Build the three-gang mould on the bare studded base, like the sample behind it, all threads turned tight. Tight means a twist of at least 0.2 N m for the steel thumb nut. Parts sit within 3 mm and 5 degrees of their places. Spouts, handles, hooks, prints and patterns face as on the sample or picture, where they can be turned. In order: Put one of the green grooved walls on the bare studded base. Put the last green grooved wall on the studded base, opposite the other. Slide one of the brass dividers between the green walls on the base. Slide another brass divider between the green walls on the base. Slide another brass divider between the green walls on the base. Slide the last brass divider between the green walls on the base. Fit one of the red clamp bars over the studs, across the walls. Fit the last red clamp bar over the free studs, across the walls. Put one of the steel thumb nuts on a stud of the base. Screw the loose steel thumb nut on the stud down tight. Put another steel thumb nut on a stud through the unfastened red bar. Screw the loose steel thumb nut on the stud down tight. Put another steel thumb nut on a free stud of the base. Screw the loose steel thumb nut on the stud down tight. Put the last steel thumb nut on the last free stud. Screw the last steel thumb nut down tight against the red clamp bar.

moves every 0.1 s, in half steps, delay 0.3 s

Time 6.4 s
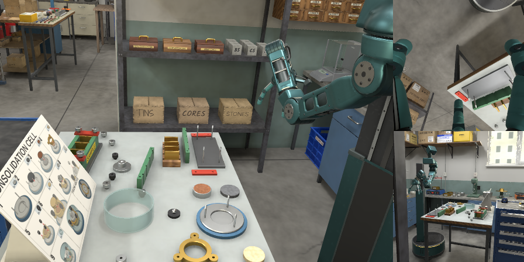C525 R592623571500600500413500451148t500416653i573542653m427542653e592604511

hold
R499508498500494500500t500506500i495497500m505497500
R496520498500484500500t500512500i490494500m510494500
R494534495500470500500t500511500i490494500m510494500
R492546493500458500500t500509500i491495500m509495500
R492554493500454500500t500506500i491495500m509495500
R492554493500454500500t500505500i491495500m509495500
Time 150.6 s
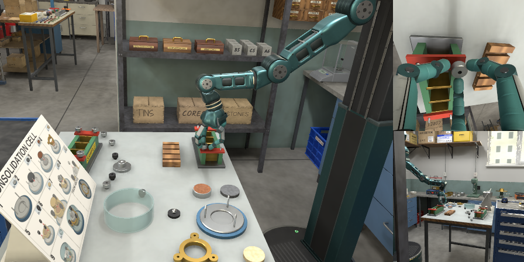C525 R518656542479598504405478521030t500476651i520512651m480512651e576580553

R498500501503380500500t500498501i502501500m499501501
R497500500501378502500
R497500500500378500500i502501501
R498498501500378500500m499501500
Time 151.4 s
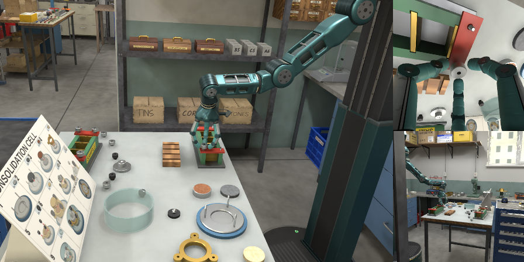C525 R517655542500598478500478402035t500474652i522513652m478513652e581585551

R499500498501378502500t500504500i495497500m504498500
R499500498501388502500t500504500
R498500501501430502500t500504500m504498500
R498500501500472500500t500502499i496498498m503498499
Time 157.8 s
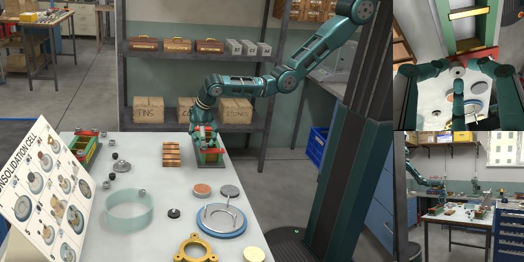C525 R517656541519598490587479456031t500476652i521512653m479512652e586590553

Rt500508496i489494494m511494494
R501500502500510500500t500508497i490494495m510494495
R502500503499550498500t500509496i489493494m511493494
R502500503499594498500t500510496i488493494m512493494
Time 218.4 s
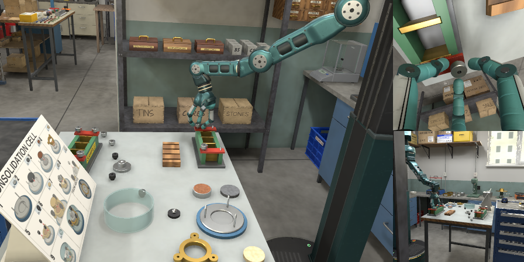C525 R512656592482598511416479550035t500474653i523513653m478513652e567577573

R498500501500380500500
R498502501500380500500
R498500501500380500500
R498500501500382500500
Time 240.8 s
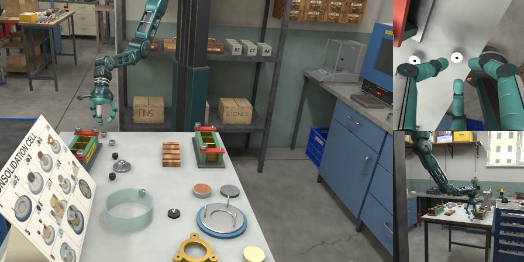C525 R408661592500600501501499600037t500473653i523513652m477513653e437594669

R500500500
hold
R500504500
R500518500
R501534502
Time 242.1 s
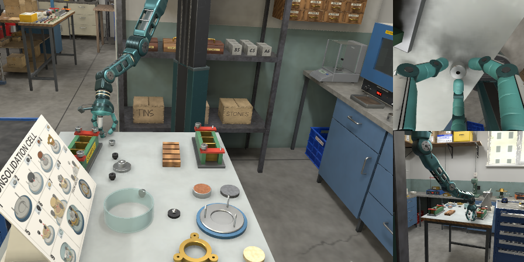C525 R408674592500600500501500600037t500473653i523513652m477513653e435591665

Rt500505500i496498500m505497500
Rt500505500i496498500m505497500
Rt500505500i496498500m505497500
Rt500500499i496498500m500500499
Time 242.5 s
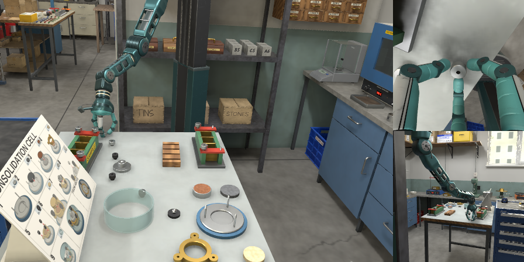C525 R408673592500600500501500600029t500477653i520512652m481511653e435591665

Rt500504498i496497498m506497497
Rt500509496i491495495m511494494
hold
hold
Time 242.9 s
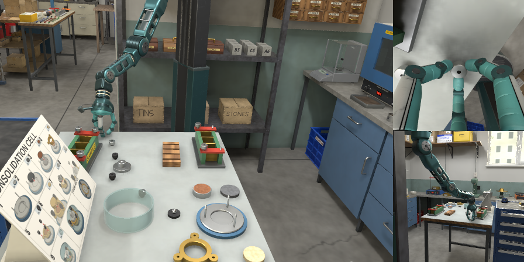C525 R408673592500600500501500600024t500480653i518510653m483510654e435591665

hold
R500474500
R500448500
R500432500
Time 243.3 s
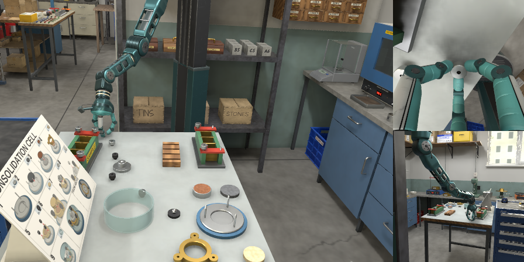C525 R408673592500600500501500600022t500481652i517510652m484509652e435591665

R501428502i491495496m511493495
R501438502t500509496i489494495m512493494
R500456500t500510495i488493494m514492493
R499476498t500511495
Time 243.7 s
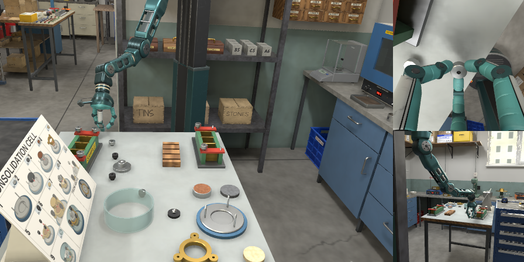C525 R408665592500600499501501600021t500481652i517510652m484509652e437594668

hold
hold
Ri487493493
B500500501
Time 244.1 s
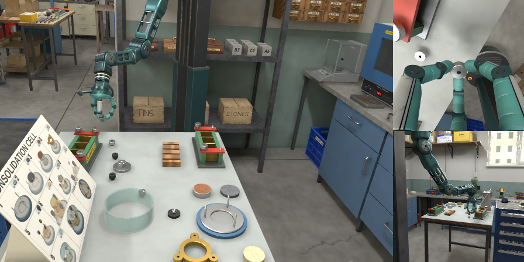C525 R408655592500600500501500600021t500481652i517510652m484509652e437595669

B502500508
B505500522
R502500499 B509500539
B513501553
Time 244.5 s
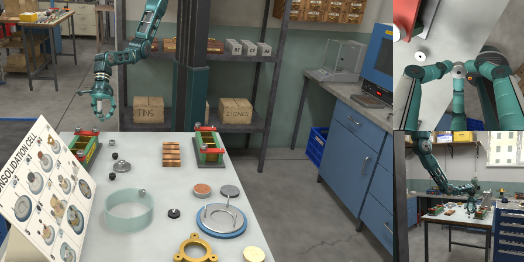C525 R408655592500600500501500600021t500481652i517510652m484509652e437595669

R502502496501498502500 B515501563
B516501567
B517501570
B517501569
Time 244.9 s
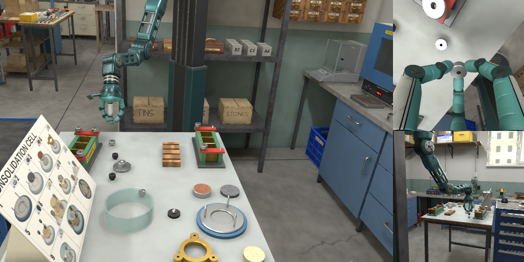C525 R422654582500600500488500599021t500481652i517510652m484509652e440595664

B515501564
B512501555
B510501543
R500498503 B506500528
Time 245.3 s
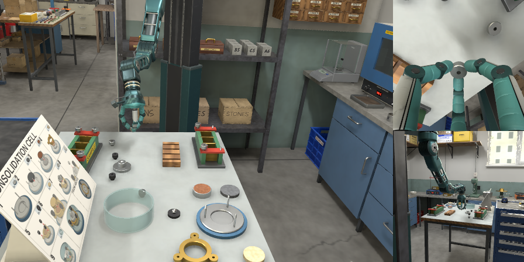C525 R447655569500600500467500594021t500481652i517510652m484509652e448594653

B503500512
R495498504
hold
hold
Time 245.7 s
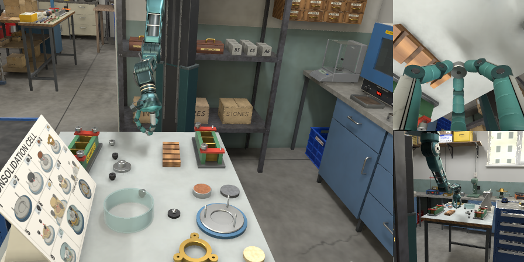C525 R461655565499600500457500590021t500481652i517510652m484509652e454594647

hold
R502500499500502500500
hold
hold
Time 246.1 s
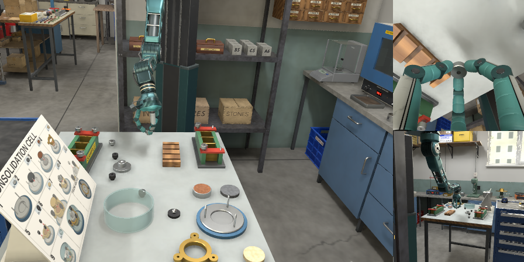C525 R460654565500600500457500590021t500481652i517510652m484509652e454595647

hold
R520494510500494500500
R545488519500488500500
R570484529500480500500
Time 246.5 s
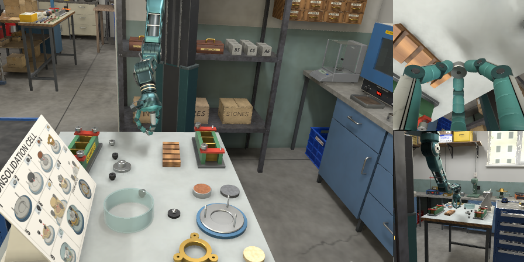C525 R461655565500600500458500591021t500481652i517510652m484509652e454595647

R589480537500474500500
R601476543502472499500
R604474546502470499500
R605474545502470499500
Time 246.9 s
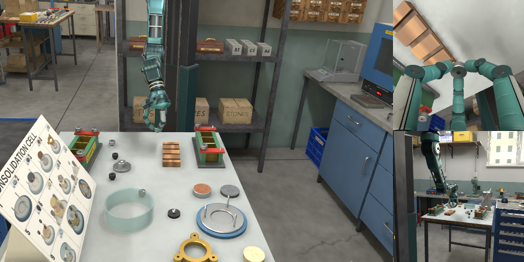C525 R472652570500600500448500585021t500481652i517510652m484509652e457596650

R607474546500470500500
R607474546500470500500
R605476545502468499500
R600478541502470499500
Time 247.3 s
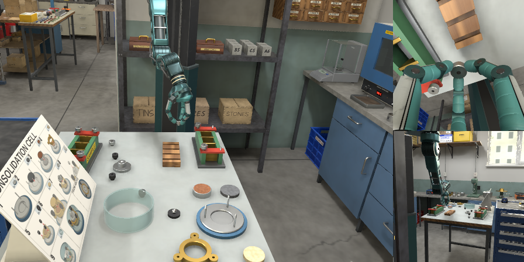C525 R494647579500600500431500572021t500481652i517510652m484509652e464599655

R593484539502472499500
R580494534502474499500
R565504528500478497500
R542520518499484498500
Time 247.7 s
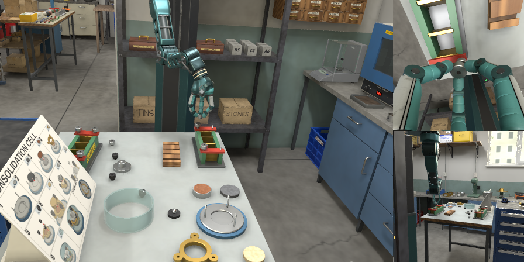C525 R516642588499600500417500555021t500481652i517510652m484509652e473598656

R523538510500490500500t500509497i490495495m512492494
R508542504t500507497i492496496m510493495
R501538502t500508497i491495496m511493495
R500522500t500507497i491496496m510493495
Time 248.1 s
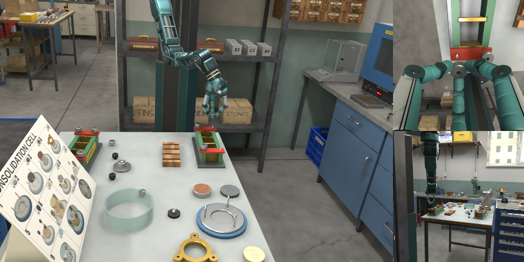C525 R528644594500600500409500542021t500481652i517510652m484509652e478597657

Rm510493495
Rm510493495
Rm510493495
R498502501
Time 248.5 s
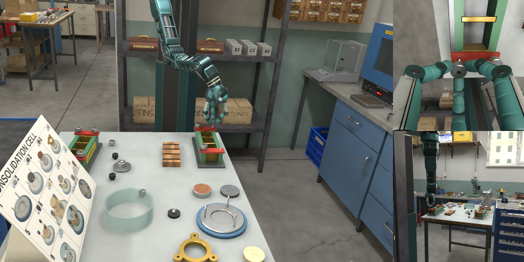C525 R529651594500600500409500541021t500481652i517510652m484509653e478597657

R497510500
R496516501499498498500
R498520501
R498518501
R500510500
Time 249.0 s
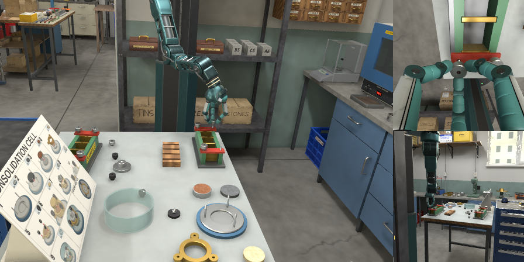C525 R528652594500600500409500541021t500481652i517510652m484509653e478597658

hold
hold
R500502500t500504498i495498498m505496497
Rt500501500i499500500m501500500
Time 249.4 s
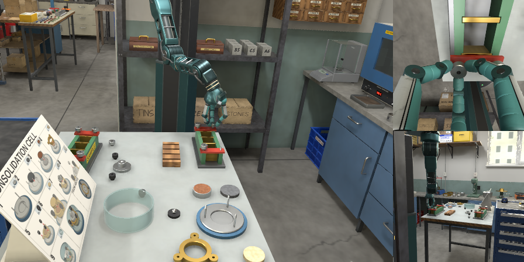C525 R528655594501600500409501541021t500481652i517510652m484509653e478597658

Rt500499500i501500500m499500500
Rt500498500i501501500m499501500
Rt500498500i502501500m498501500
Rt500497500i502501500m498501500
Rt500495500i505503500m494503500
Ri504502500
Rm497502500
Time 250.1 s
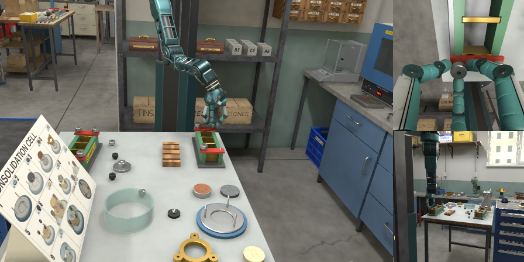C525 R528655594501600500409501541026t500478653i519511652m482511653e478597658

hold
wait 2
R500498500501478504500
R499498498503436513500
R500498497502406519500
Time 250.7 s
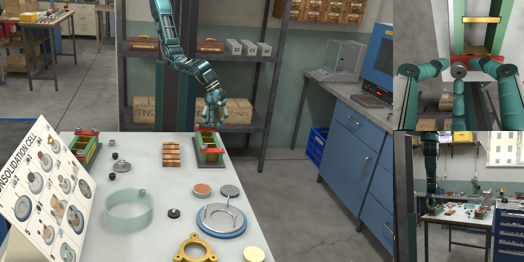C525 R528655594501600500409501541036t500474653i523513652m477513653e478597658

R503500498500396520500
R504500502496394518500
R504500505493394518500
R501500504493394513500
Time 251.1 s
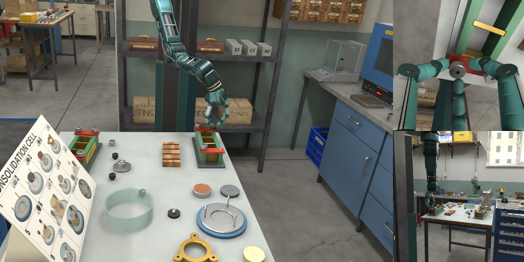C525 R528655594492600499400492503036t500474653i523513652m477513653e481592652

R500498503495394506500
R497498502498394501500
R497500500500394500500
R499500498500396500500
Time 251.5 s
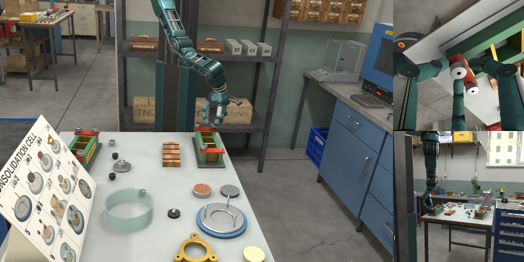C525 R528655594485598486428480433036t500474653i523513652m477513653e488584645

R500500500501394502500
R498498501501394502500
R497498500500394500500
R497500500500396500500
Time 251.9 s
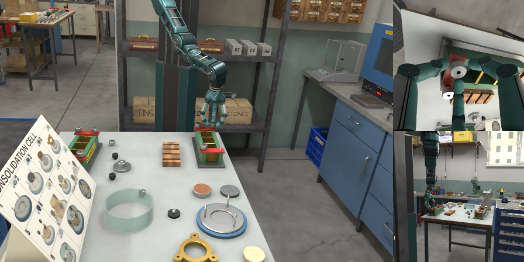C525 R528655594500598478496478402036t500474653i523513652m477513653e491579642

R497500500500394500500
R499500498500394500500
R499500498498394501500
R500500497498394501500
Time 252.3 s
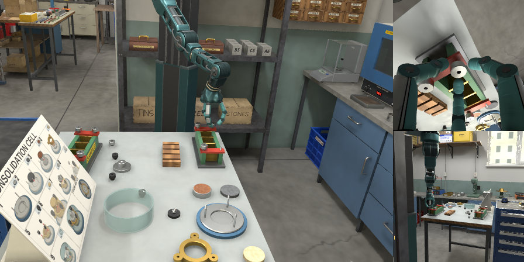C525 R528655594514598484565479427036t500474653i523513652m477513653e494577642

R502500499498394501500
R502500499500394500500
R500500500500394500500
R502500499498394501500
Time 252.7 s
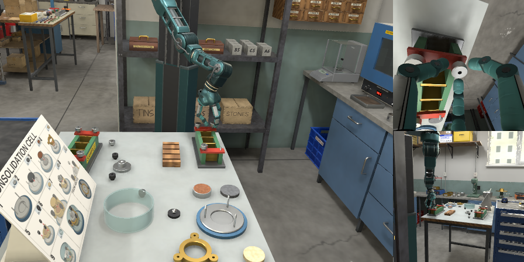C525 R528655594521598499598479494036t500474653i523513652m477513653e494580645

R502500499498396501500
R502500499500394500500
R502500499500394500500
R503500500499394498500t500506500i496498501m505497500
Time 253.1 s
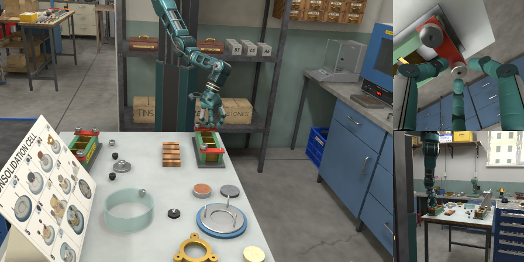C525 R528655594516598514574479564036t500474653i523513652m477513653e492585649

R501500502499394498500
R500500500497418500500t500505500i496498500m505497500
R499500498498458501500t500503499i496498498m504498498
Rt500506497i492495496m508495496
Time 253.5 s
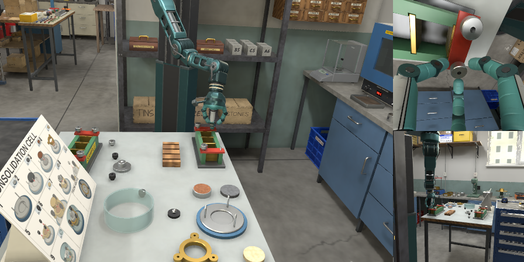C525 R528655594502598521508479597035t500475653i523513652m478513653e489588651

Ri494497497m507496496
Rt500504498
Rt500506498i493496497m509495496
Rt500507497i491495496m511494495
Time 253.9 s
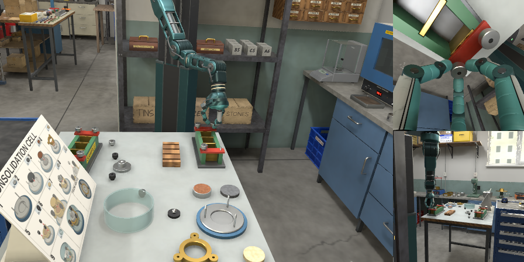C525 R528655594494598519471480593024t500480652i518510652m482510652e488589652

R496498501t500508497
Rt500507497
Rt500508497
Ri491495496m512493494
Rt500509496i489494495m513492493
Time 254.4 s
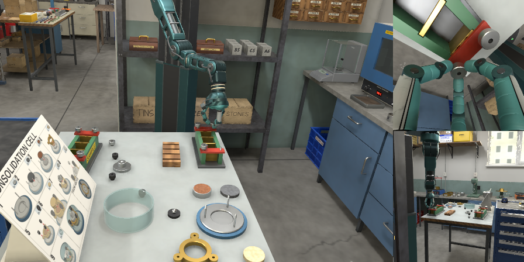C525 R528655594494598519471480594023t500481652i517510651m482510652e487590652

R498498501500508500500
R496498501502550499500i490495495
R494498502502594499500m512493494
R494498502500616500500t500508497i491495496
R495498504501620502500
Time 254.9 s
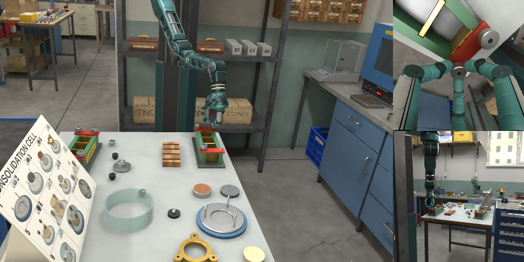C525 R528655594494598519473480594022t500481652i517510651m482510652e487590652

R495498504501620502500m512492494
R497498502500620500500
R498498504500622500500t500507497i492496496m511493495
R498498504502622499500t500506497i492497496m510494495
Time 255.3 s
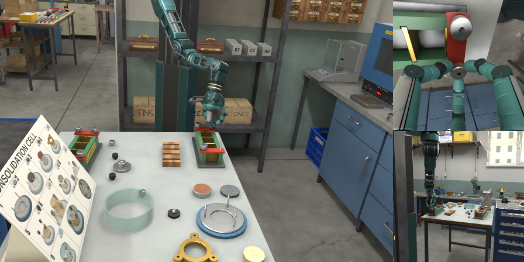C525 R528655594510598518546479586022t500481652i516509651m482510652e490588651

R500498503502620499500t500505498i493497497
R500498503502620499500i493497497m509494496
R501498502500620500500i492497497m510493495
R501498502500620500500i492497497
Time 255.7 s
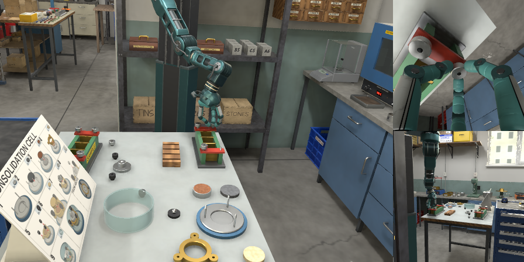C525 R528655594521598504596479519022t500481652i517510651m482510652e493583647

R500498500502620499500i492497496m510494495
R502500499502620499500i492497497m509494496
R502500499502622499500t500505498i492497497m508494496
R502498499500622497500i492497497m508495496
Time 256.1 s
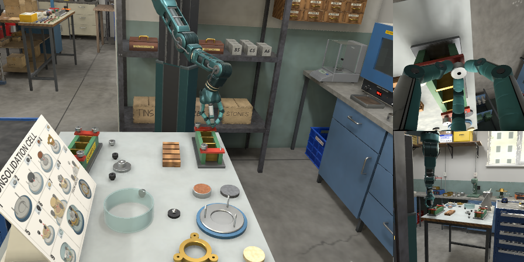C525 R528655594516598486576478438023t500481652i517510652m482510652e494578643

R502498496499622498500i492497496
R502500496499622498500t500504498i492497496m507495496
R502500496499622498500i493497497m506496497
R502500496499624498500t500505498i493497497m506496497
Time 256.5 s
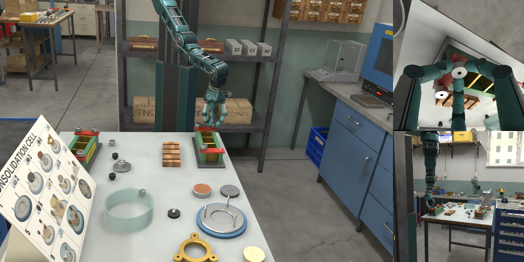C525 R528655594500598479501479402023t500481652i518510652m483510652e492579642

R499500496499624498500t500508497i490496496m508495496
R499500496498622497500t500509496i489495494m509494495
R498500494496622498500i489495494m509494495
R496498495497622500500i489495495
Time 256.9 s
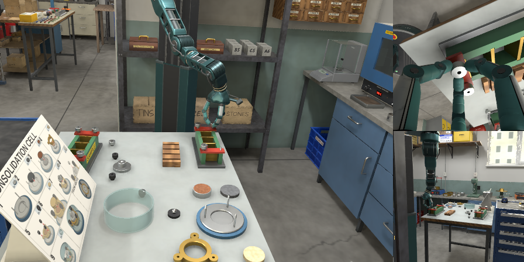C525 R528655594483598487425479437023t500480652i517510652m484509652e489584645

R496498495497620500500i489495495m509494495
R496500495497614500500t500508497i491496496m508495496
R496500495497574500500t500503499i497499499m503498499
R496498498497524500500t500499500i501500500m499500500
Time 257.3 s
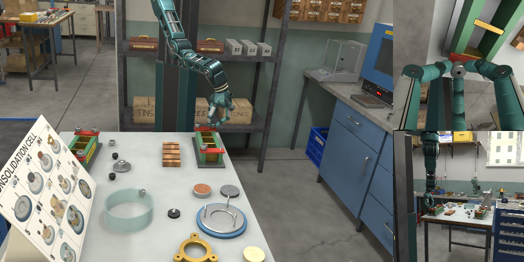C525 R528655594479598505404479519022t500480652i517510651m484509652e486588649

R497498500497458500500t500498500i501501500m499501500
R498500501498406501500t500498500i502501500m499501500
R498500501498384501500t500499500i502501500m498501500
R501500502497380500500t500498500i503502500m497502500
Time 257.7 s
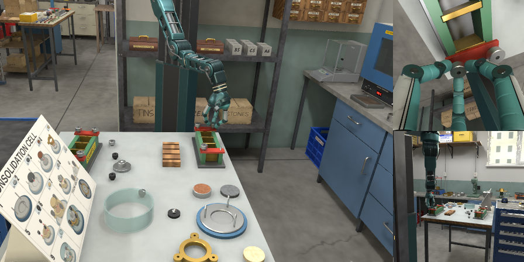C525 R528655594485598515427479565024t500479652i517510651m483510652e486590651

R500500503499378498500t500498499i501501500
R500500503500378500500
R500498500500378500500t500499500i501501501m498501500
R498500501500378500500m498501500
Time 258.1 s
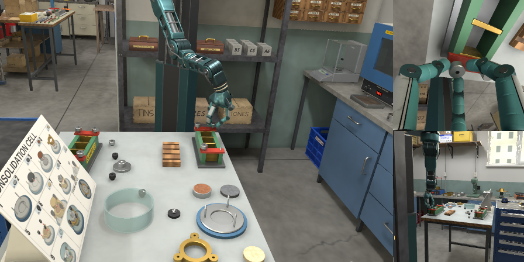C525 R528655594479598499402479497029t500476653i520511651m481511652e486588649

R497500500500378500500i502501501
R498500501500380500500
R498498501500380500500m499501500
R498498501500378500500i501501500
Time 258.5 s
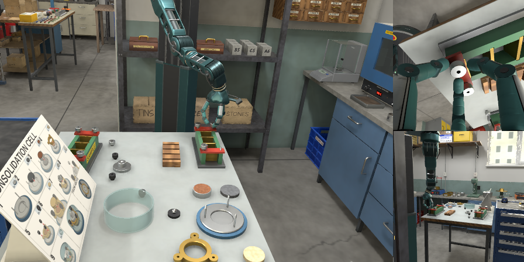C525 R528655594488598483441479422033t500474652i521512652m479512652e489583644

R497498500498378501500
R497500500498380501500
R499500498500380503500
R500500497501378502500
